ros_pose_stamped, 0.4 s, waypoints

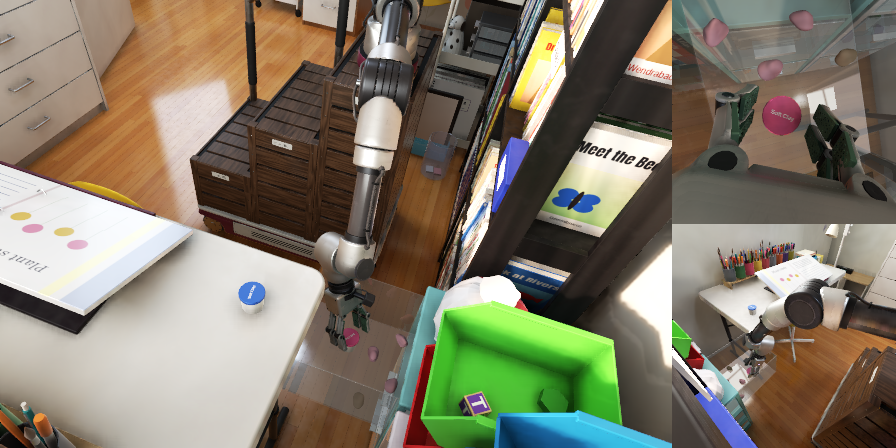R 409 -755 473, 33 -24 -91, -46 -89 6, 72. Camera 472 -1341 1492, -16 67 -73, 94 33 9
pose: {position: {x: 0.4089, y: -0.7550, z: 0.4728}, orientation: {x: 0.952, y: -0.226, z: 0.193, w: 0.078}}
gripper: {position: 0.0723}

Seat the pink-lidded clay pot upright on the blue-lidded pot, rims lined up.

pose: {position: {x: 0.4122, y: -0.7582, z: 0.4489}, orientation: {x: 0.951, y: -0.226, z: 0.194, w: 0.080}}
